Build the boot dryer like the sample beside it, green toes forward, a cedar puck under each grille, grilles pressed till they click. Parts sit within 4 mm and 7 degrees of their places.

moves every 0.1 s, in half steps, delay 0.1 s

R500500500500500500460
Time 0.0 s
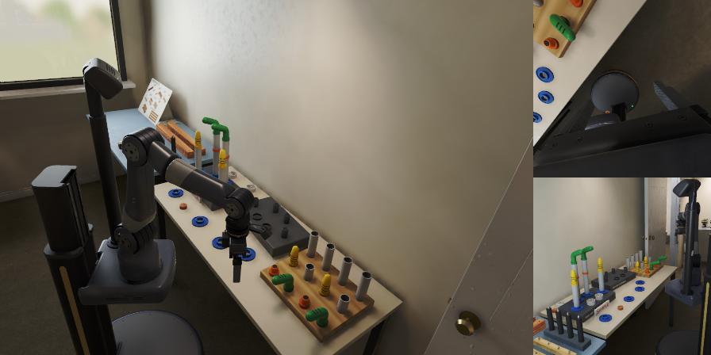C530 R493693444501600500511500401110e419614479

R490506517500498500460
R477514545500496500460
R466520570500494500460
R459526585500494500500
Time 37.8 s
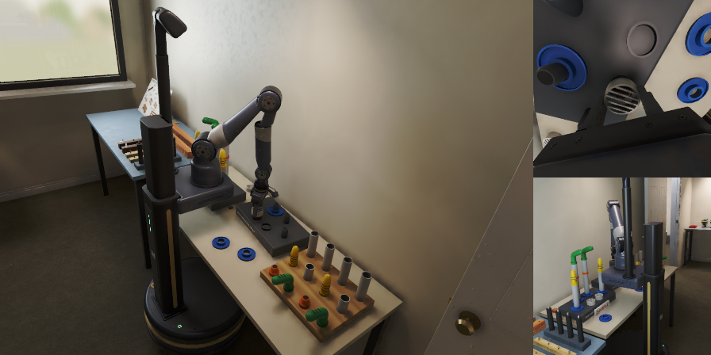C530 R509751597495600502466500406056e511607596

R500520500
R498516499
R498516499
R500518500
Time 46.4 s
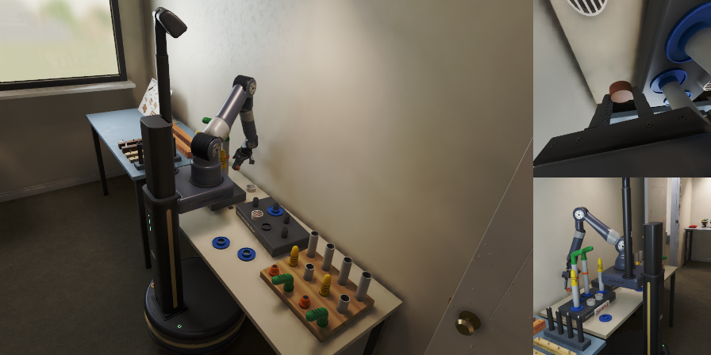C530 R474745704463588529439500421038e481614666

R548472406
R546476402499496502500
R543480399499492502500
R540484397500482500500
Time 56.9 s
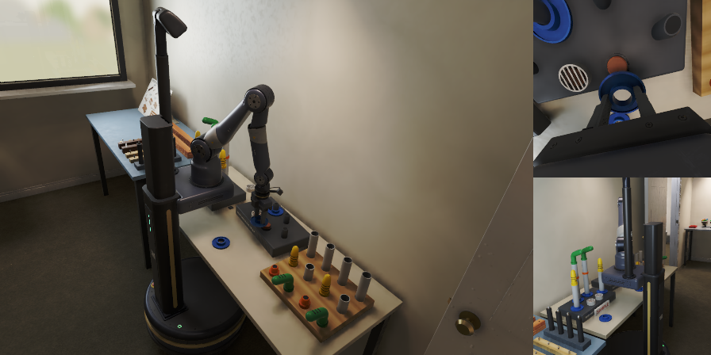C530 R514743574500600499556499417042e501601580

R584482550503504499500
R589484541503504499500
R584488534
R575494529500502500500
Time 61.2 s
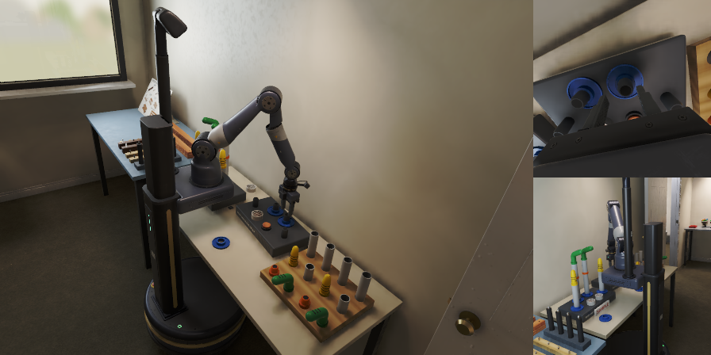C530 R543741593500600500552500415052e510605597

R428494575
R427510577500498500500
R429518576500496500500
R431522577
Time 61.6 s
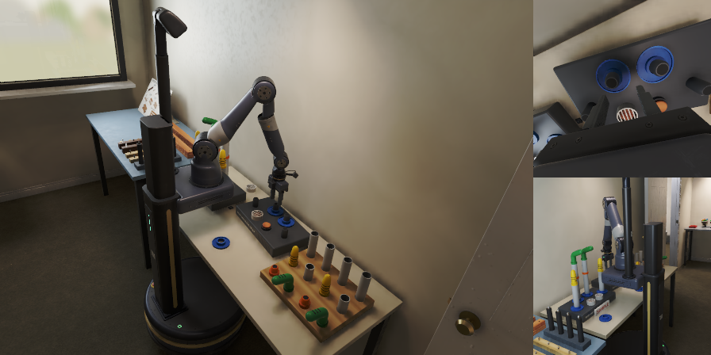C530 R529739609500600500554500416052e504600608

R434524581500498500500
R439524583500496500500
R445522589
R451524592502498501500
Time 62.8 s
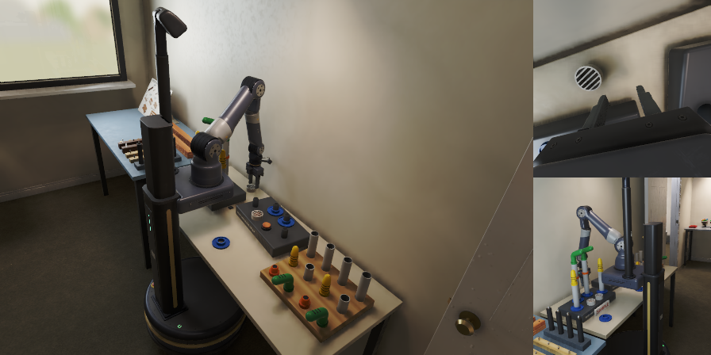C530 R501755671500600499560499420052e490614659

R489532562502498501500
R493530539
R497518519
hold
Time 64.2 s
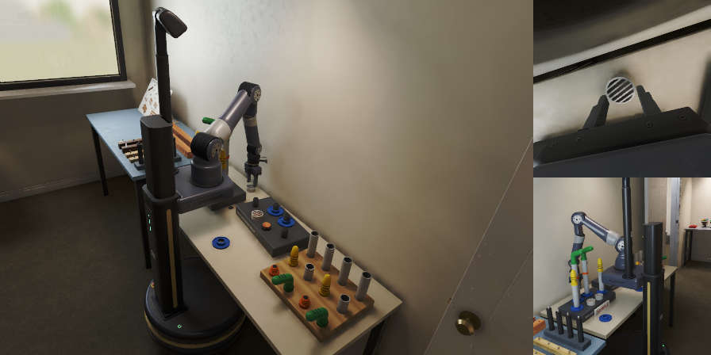C530 R498763686500600500560500420052e487622669

R497508501
R497512501
R497518501
R500524500
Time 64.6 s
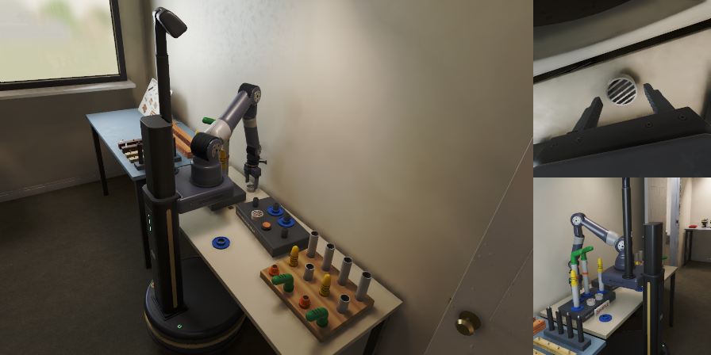C530 R498765687500600500561500420076e487624670

R501526498
R499526497
R499516497
hold
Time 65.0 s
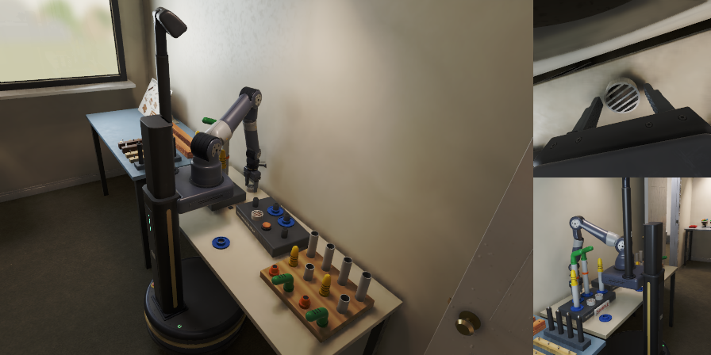C530 R497771687500600500560500420076e488630673

hold
R499498497500500500468
hold
hold
hold
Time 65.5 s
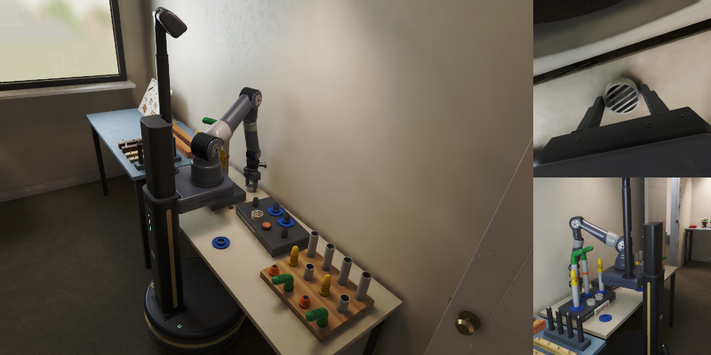C530 R497771687500600500560500420062e488630673

hold
hold
R501494498500498500500
R504470493500494500500
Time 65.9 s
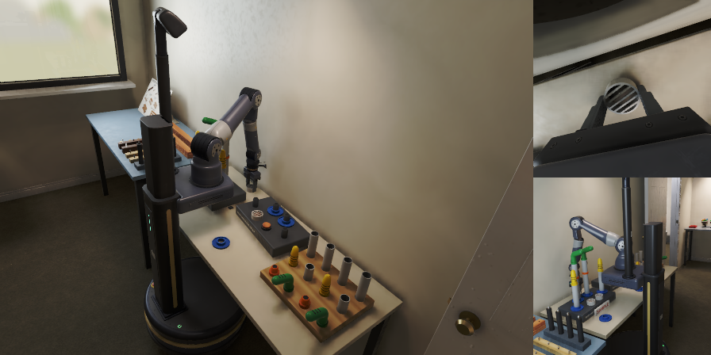C530 R497771687500600500561500420057e488630673

R509444482500490500500
R520432461500484500500
R529436439500478500500
R539446424500476500500
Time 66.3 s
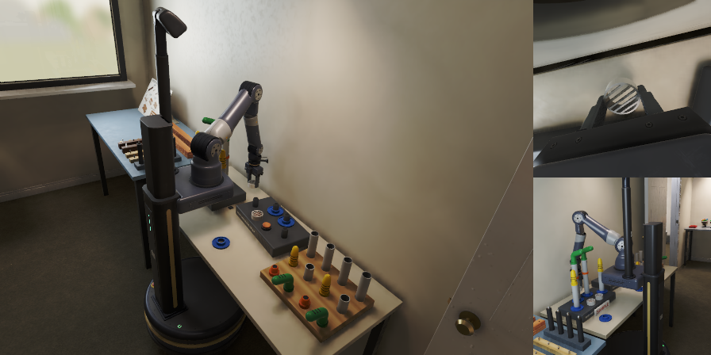C530 R501760681500600500568500427057e488621667

R543456416500476500500
R545464413500476500500
R543470412500476500500
R542472409500476500500
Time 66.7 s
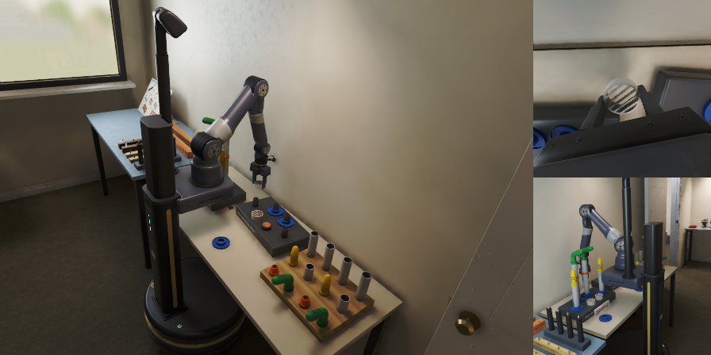C530 R510751663500600500580500441057e495611652

R540472408498476499500
R536474408498476499500
R531472406500476500500
R523472406500476500500
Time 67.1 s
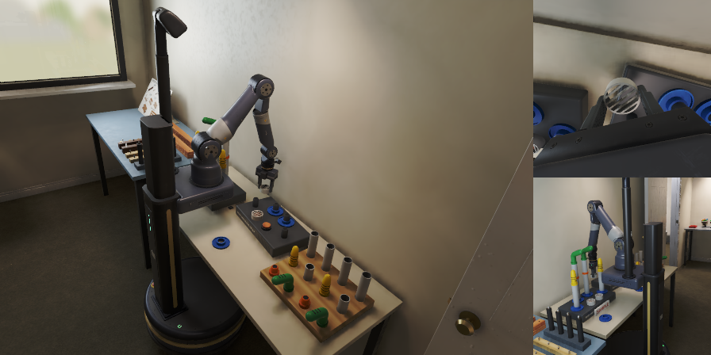C530 R518745642500600500590500456057e501605635

R521472403498476499500
R515472402498476499500
R509472403500476500500
R503474403500476500500
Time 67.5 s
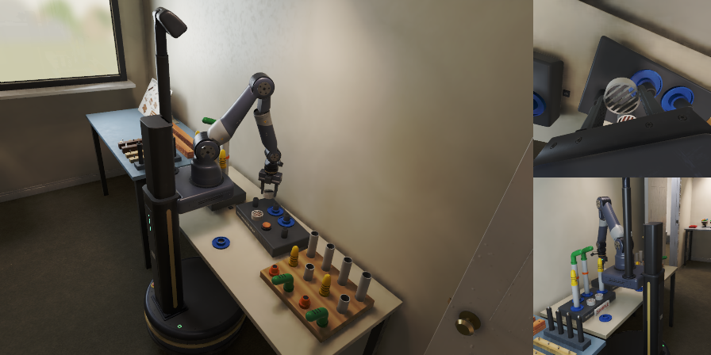C530 R522739621500600501596500473057e501599618

R499474401498476499500
R497476402498476499500
R497482402499476502500
R495498401499476502500
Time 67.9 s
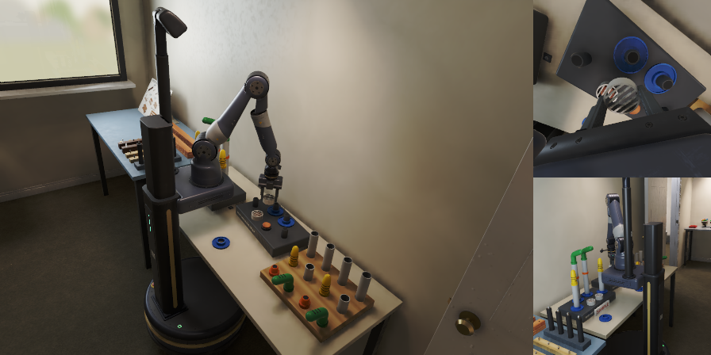C530 R522733599500600501600500491057e497594602

R497516404498476499500
R498538425498476499500
R499556450498480499500
R500560473500486500500
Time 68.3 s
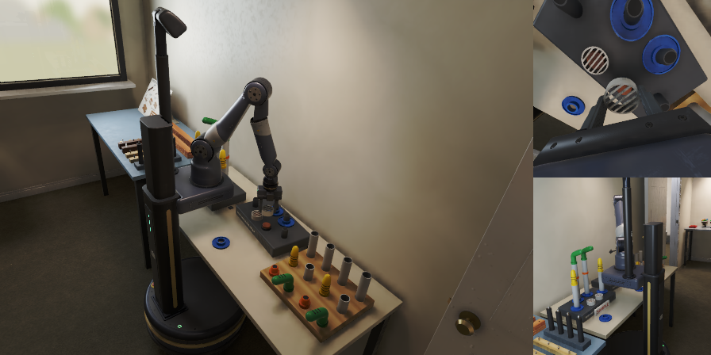C530 R520739580500600500600500509057e499597588

R501548489500490500500
R499528497
hold
hold
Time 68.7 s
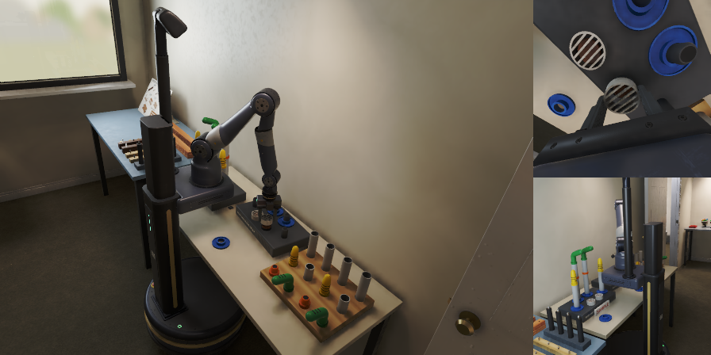C530 R520747578500600500599500515057e507606582

hold
hold
hold
R498500504
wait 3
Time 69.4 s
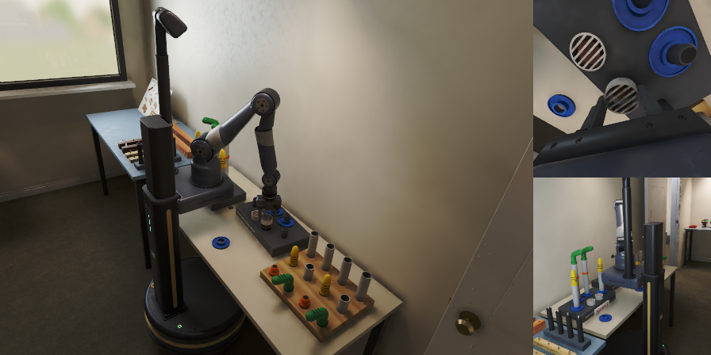C530 R520747578500600500599500515057e507606583

R500500496
R501504494
R500514496500498500500
R501524498
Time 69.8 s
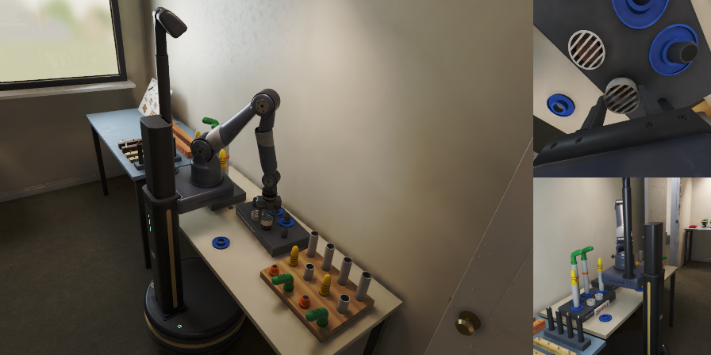C530 R521748577500600500599500515057e507606582

R500526500
R499522502
R499518502
R498516499
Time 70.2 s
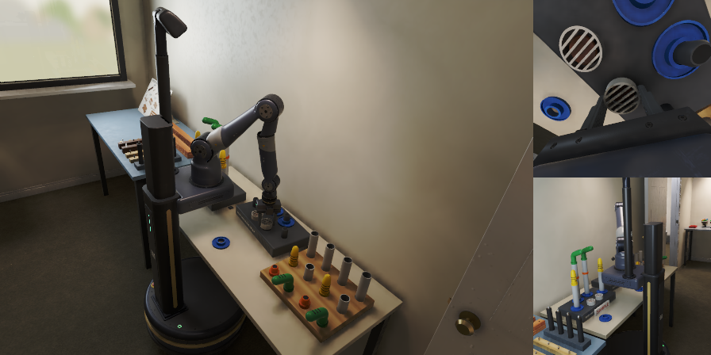C530 R521754577500600500599500515057e511611581

R498518499
R500518500
R497520501
R497524501
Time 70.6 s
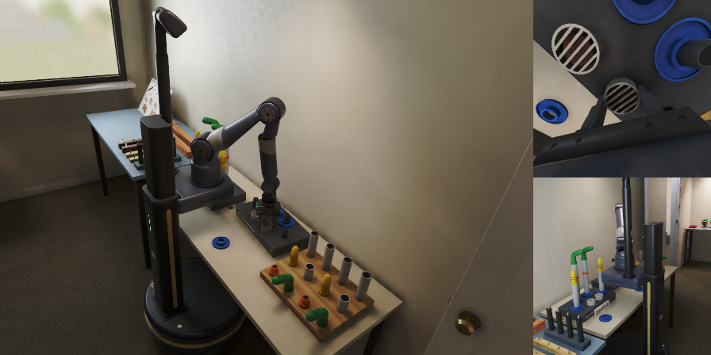C530 R521756577501600500599499515057e513613580

R497526501
R497522501
R497510501
R496502500
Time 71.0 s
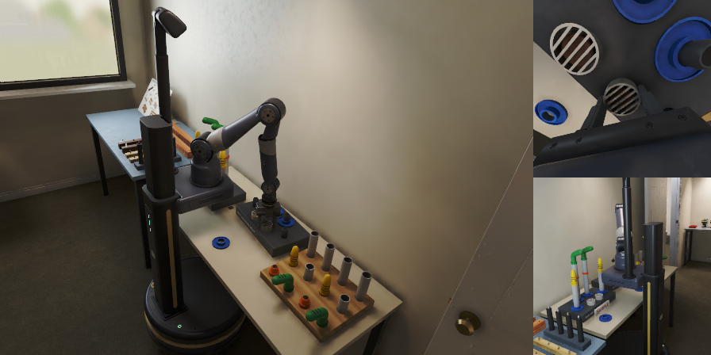C530 R521757577501600500599499515057e514614580

R496500500
hold
hold
R497498501
R498496499
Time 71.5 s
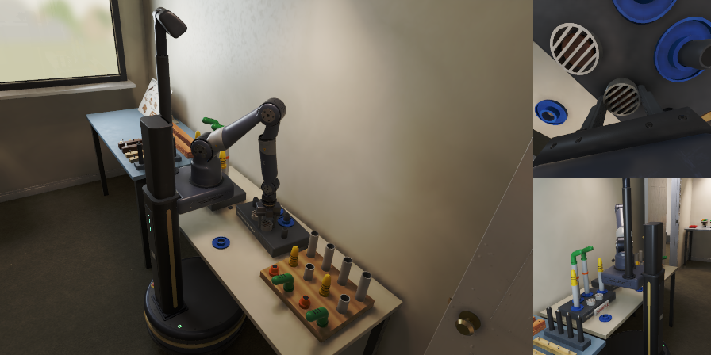C530 R521757577501600500599499515056e514614580

hold
hold
R500500500500500500500
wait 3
R498500499500500500519
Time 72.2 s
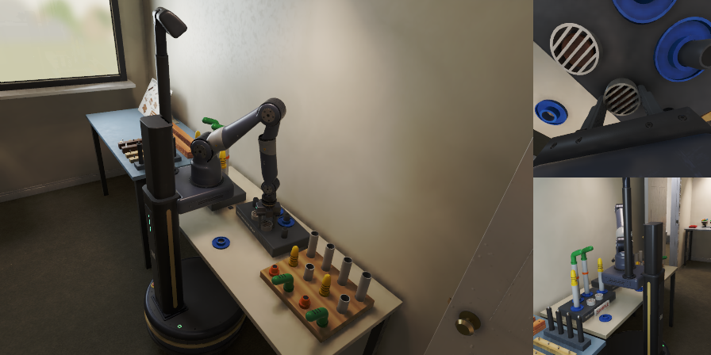C530 R521757577500600500599499515056e514614580

hold
hold
R499498502
hold
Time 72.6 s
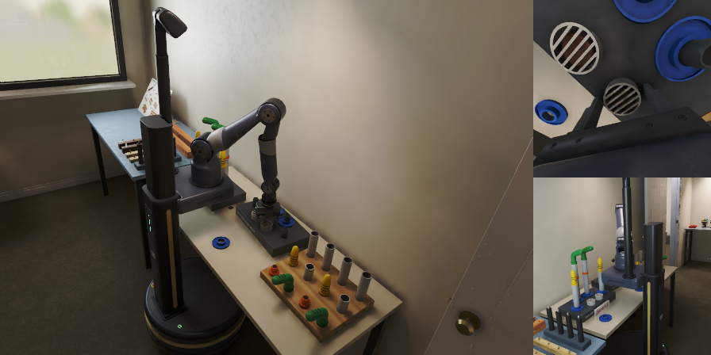C530 R521757577500600500599500515075e514614580

hold
R500490500500502500500
R497464501500506500500
R495446511500512500500
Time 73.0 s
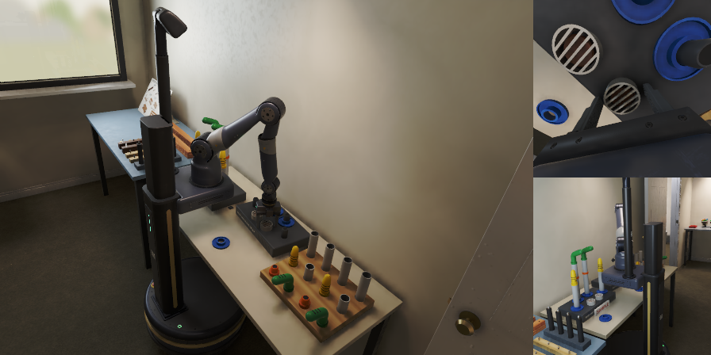C530 R521755577500600500599500514075e513613580

R489452526500524500500
R486464536499532502500
R485470542499536502500
R483472545500536500500
